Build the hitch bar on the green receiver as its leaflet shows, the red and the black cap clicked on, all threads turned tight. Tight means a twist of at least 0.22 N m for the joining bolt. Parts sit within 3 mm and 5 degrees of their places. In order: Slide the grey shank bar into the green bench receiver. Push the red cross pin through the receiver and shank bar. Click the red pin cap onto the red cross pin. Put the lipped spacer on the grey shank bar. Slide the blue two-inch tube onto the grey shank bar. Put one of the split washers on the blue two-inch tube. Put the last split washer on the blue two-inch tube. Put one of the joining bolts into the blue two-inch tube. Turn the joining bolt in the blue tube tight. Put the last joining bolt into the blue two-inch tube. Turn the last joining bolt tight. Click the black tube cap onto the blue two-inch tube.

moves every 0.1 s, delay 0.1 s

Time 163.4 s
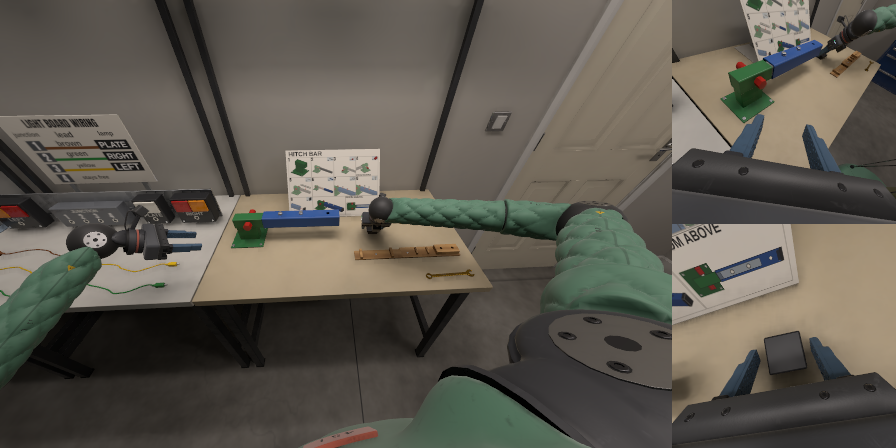C542 R538664430502585553600500497070e647587345 L392626371567553552561500421055e330630223

R500498499501500500460
R500498499500500500460
R500498499500500500460
R499498499500500500490
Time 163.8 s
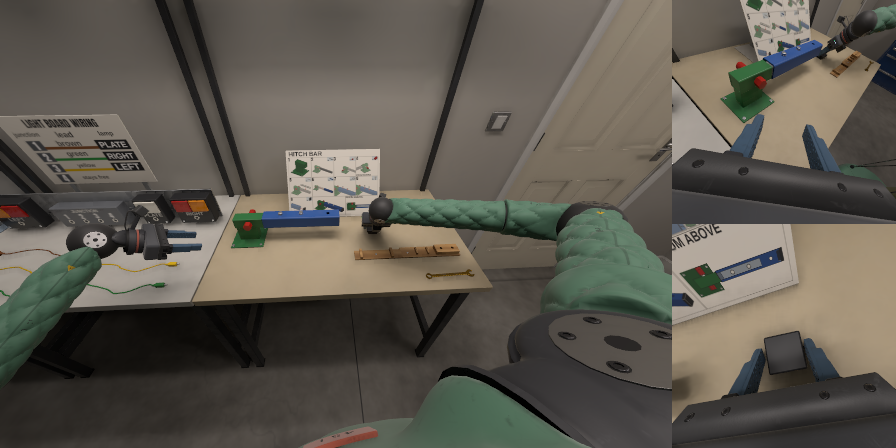C542 R538664430502584554600500497050e647587345 L392626371567553552561500421055e330631223

R499498499500500500490
R500498499500500500490
R500498499
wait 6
R500498498
hold
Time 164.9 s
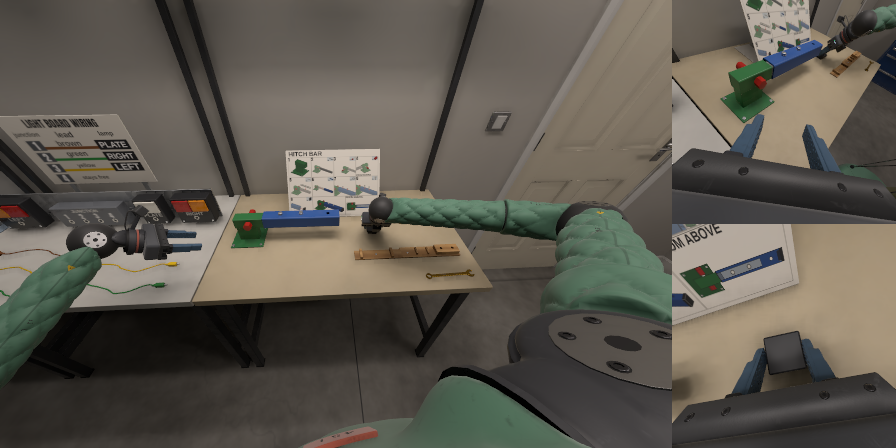C542 R538664430501584553600500497049e647587345 L392626371567553552561500421055e330631223

hold
R500498499
hold
R500496499
R498486498
R494476497500500503500
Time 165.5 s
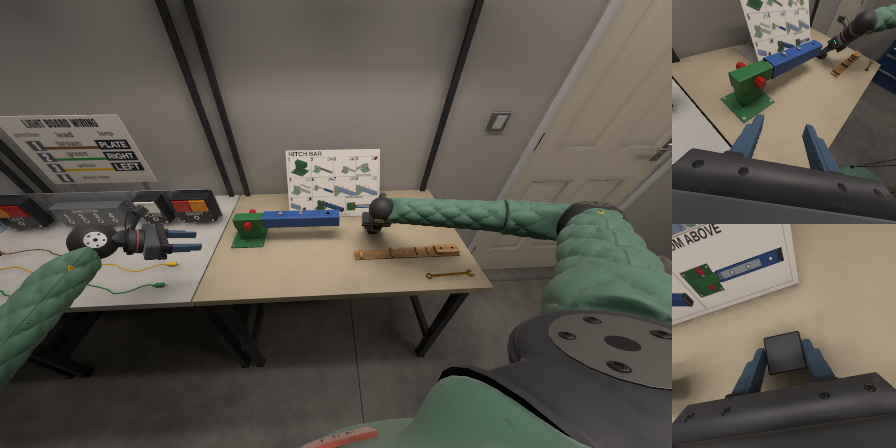C542 R539663430502584553600500497049e648587345 L392626371567553552561500421055e330631223

R489476496500500515500
R485482496500499527500e517490485
R483486496500498535500e520489481
R482486496500498538500
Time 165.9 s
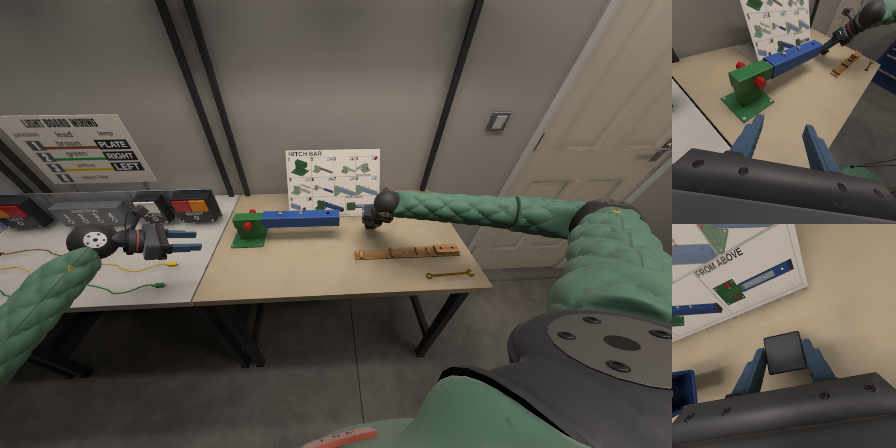C542 R533655428479582553596527497049e655582338 L392626371567553552561500421055e330631223

R482487496500498538500
R482487496500498538500
R482487496500498538500
R483487496500498537500
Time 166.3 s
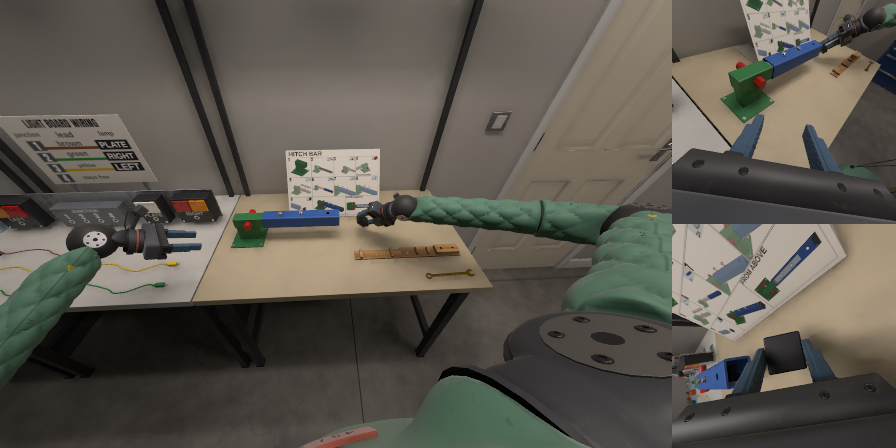C541 R525650428438559552568573499049e661581331 L392626371567553552561500421055e330631223

R486489496500498532500
R489492495500498526500
R490493495500499523500
R488493496500499524500
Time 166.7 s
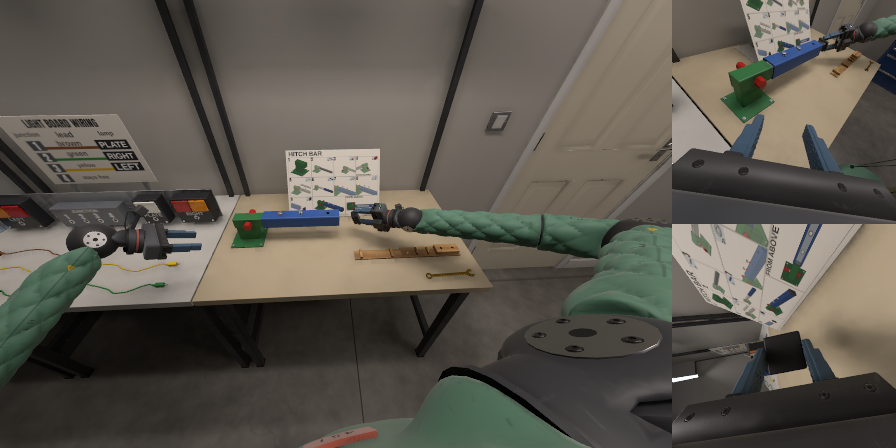C541 R520646426417527550531595500049e661590327 L392626371567553552561500421055e330631223

R486493496500499526500
R482495496500499521500
R481502496500500511500
R484503496
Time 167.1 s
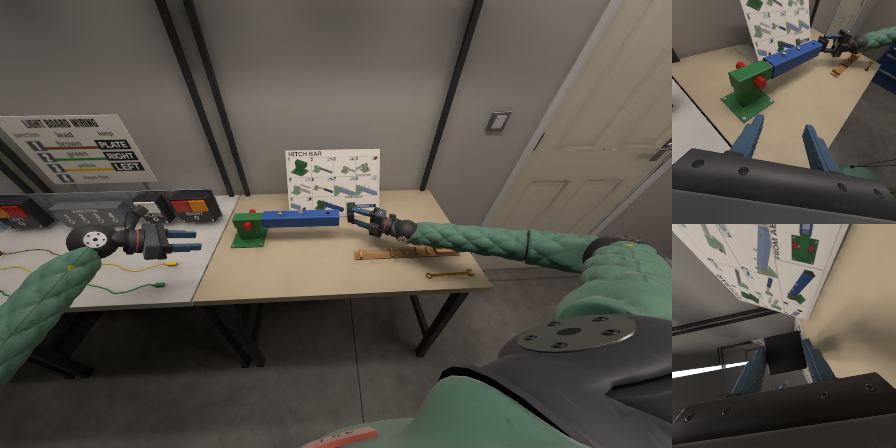C541 R513644426413500549500600500049e656602328 L392626371567553552561500421055e330631223

R492502497
hold
hold
hold
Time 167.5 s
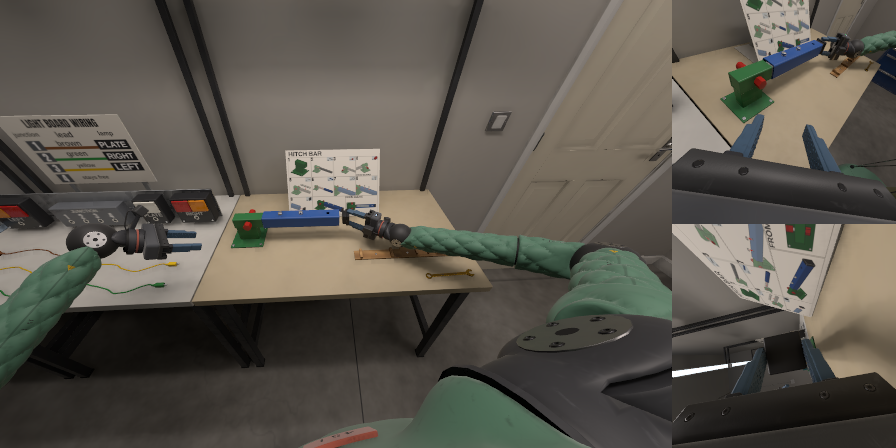C541 R510646425413499549499600500049e655604328 L392626371567553552561500421055e330631223

R496498499
R493497499
R491497499
R491497498
R492498498
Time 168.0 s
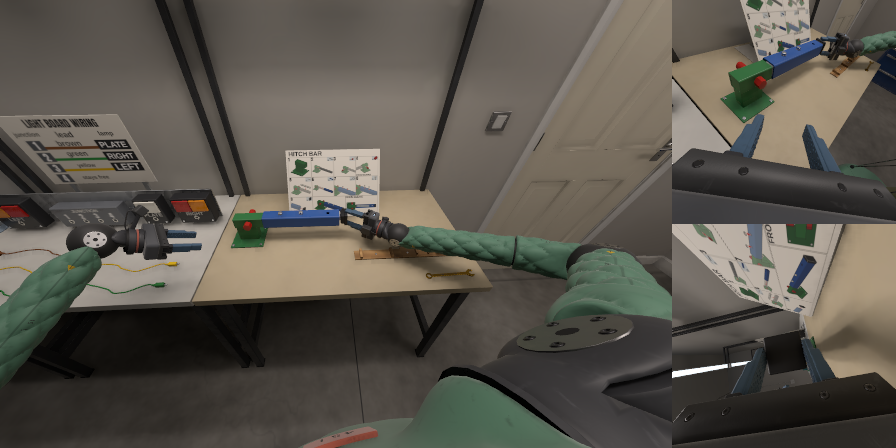C541 R508645425413499549499600500049e653606328 L392626371567553552561500421055e330631223

R492498498
R492498498
R492497499
R492497499
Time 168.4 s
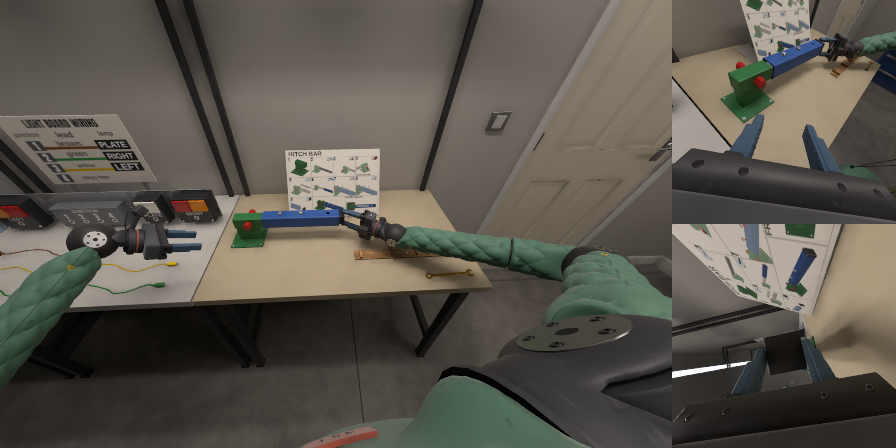C541 R505646425413499549499600500049e651609329 L392626371567553552561500421055e330631223

R494497499
R494497499
R493497499
R492497499
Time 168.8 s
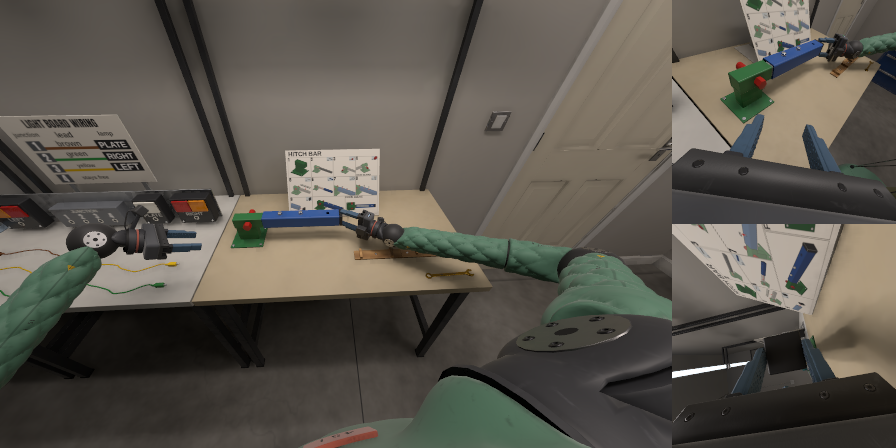C541 R503646425413499549499600500049e651610329 L392626371567553552561500421055e330631223

R493497499
R497496500
R500496500
R501496500
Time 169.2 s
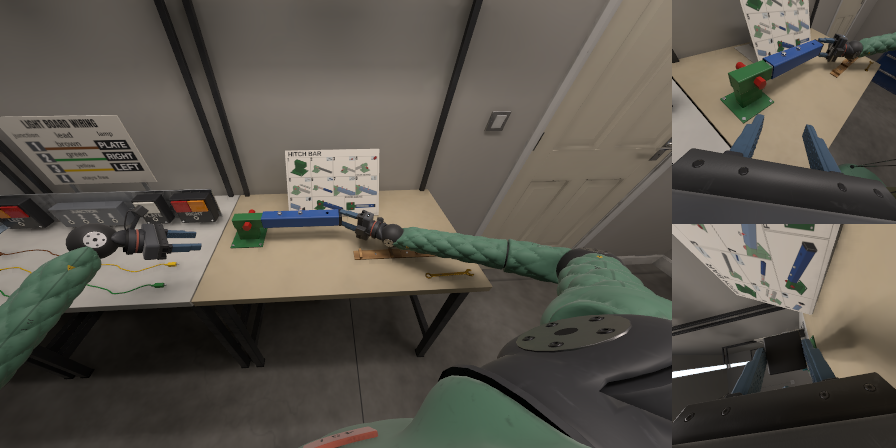C541 R503646425413499549499600500049e651609329 L392626371567553552561500421055e330631223

R502496500
R502496499
hold
hold
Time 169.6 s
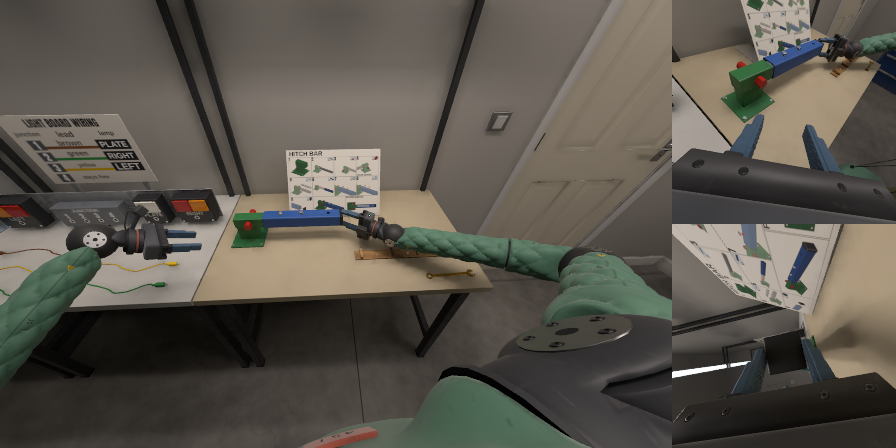C542 R504646425413499549499600500049e652609329 L392626371567553552561500421055e330630223

R500497499
R499498499500501500526
hold
R500498499500500500500
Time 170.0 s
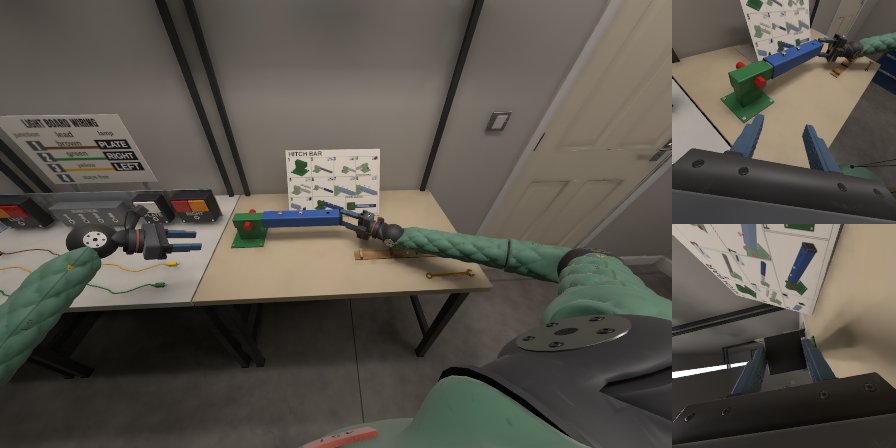C541 R504646425413499549499600500071e651610328 L392626371567553552561500421055e330630223

hold
R501498497
R511497491
R523495485500500498500
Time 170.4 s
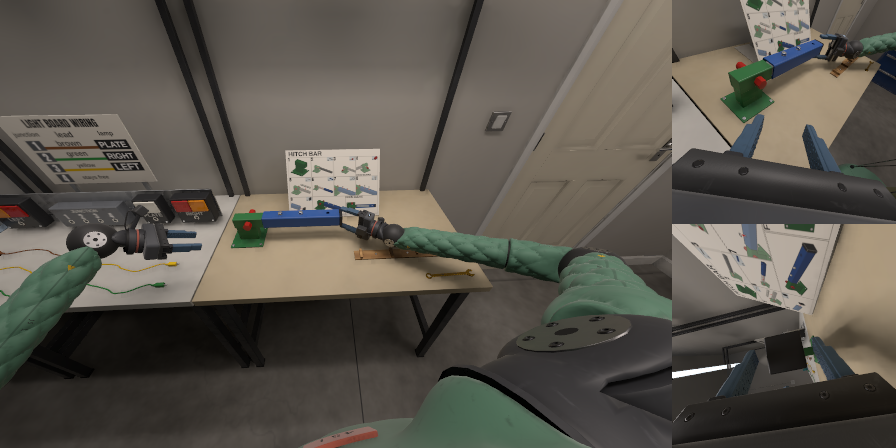C542 R506645424413499549499600500075e653608327 L392626371567553552561500421055e330630223

R532486482496500491500
R533478483491500485500
R522480488492500486500
R510488493495499491500
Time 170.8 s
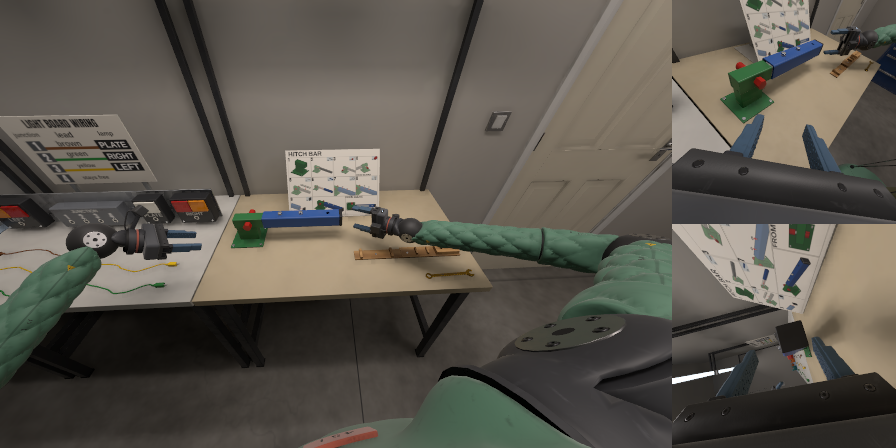C541 R518639418414518549515598491075e664589323 L392626371567553552561500421055e330631224

R503494496497499495500
R503492497498500495500
R503493495497500495500
R504491495497500495500
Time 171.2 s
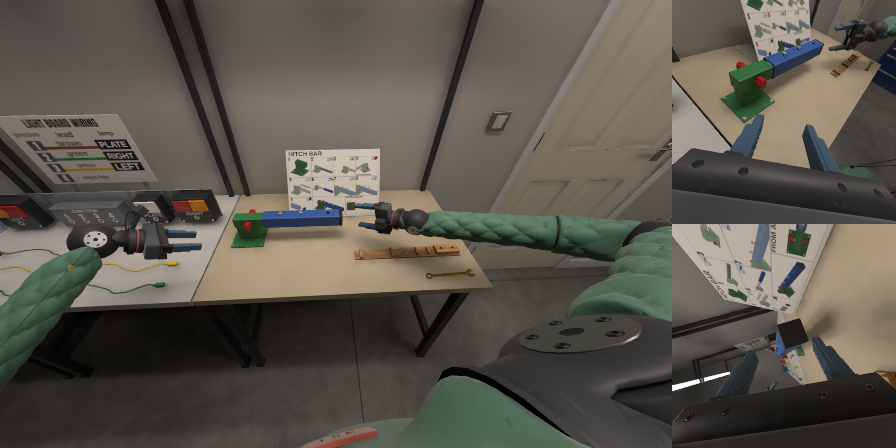C542 R520637417416527547523596486075e666581324 L392626371567553552561500421055e330631223

R503491495498500495500
R503493494498500495500
R504493496497500495500e497482508
R503492496497500494500e498481508
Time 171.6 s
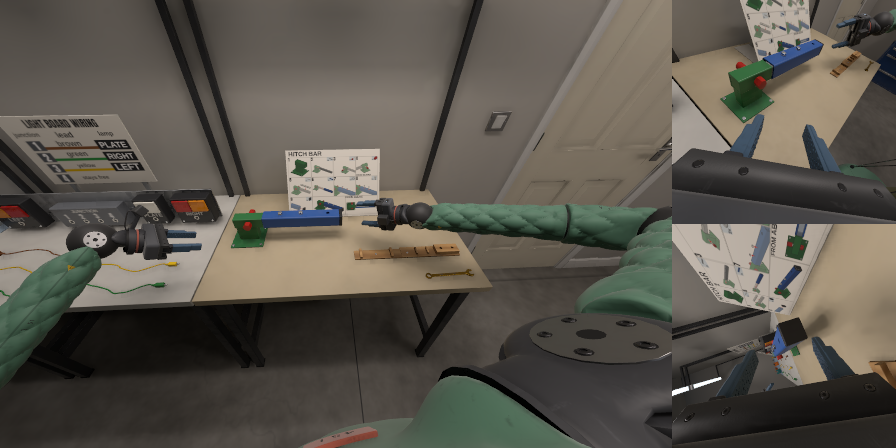C541 R522634417418534546530594483075e667572325 L392626371567553552561500421055e330631223

R504491495497500494500e498484506
R510483493495500491500e503481499
R515474491493500488500
R515472491495500490500
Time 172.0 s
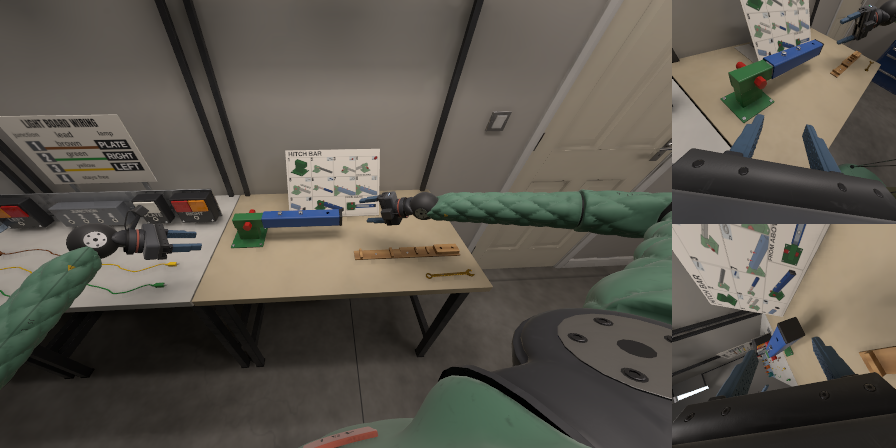C542 R527628414424548543542588476075e669563322 L392626371567553552561500421055e330631223

R510478493
R505487497
hold
hold
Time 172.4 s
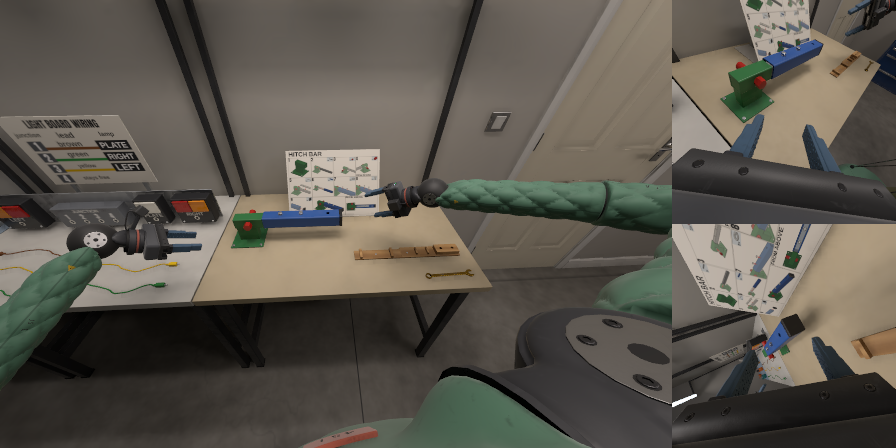C541 R530622413425552542545585474075e671561320 L392626372567553552561500421055e330631224

hold
R500498498
hold
hold
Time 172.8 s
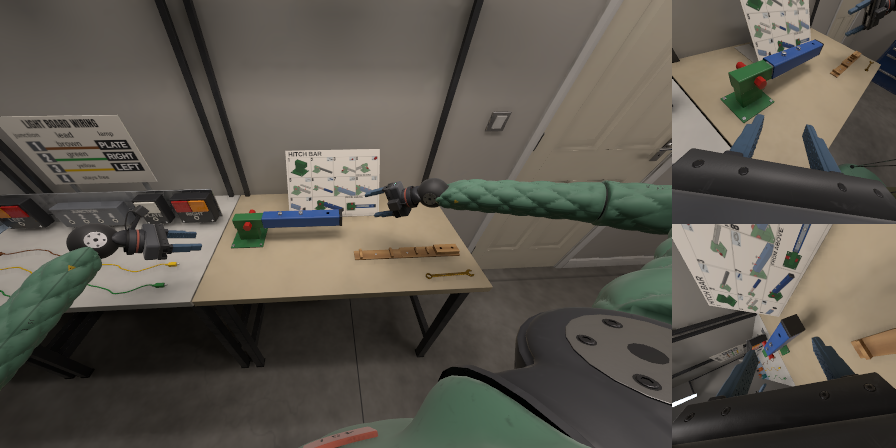C541 R530622413425552542545586474075e671561319 L392626371567553552561500421055e330631223

hold
hold
hold
hold
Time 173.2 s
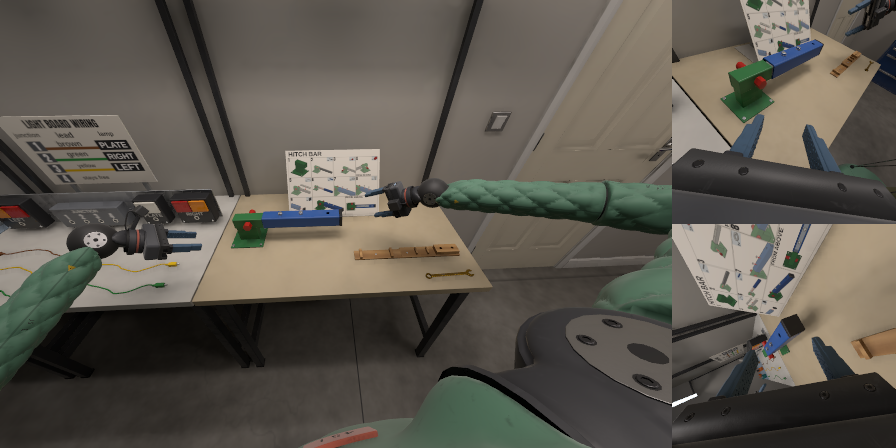C541 R530622413425552542545586474075e671561319 L392626371567553552561500421055e330631223

hold
hold
hold
hold
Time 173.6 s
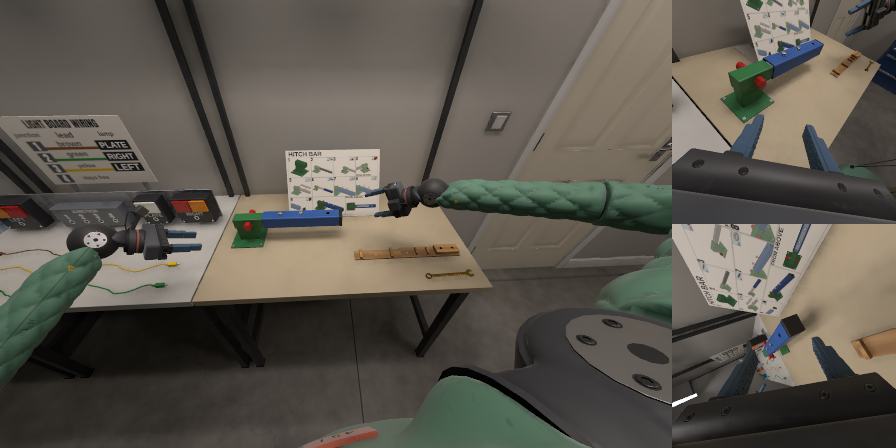C541 R530622413425552542545586474075e671561319 L392626371567553552561500421055e330631223

done
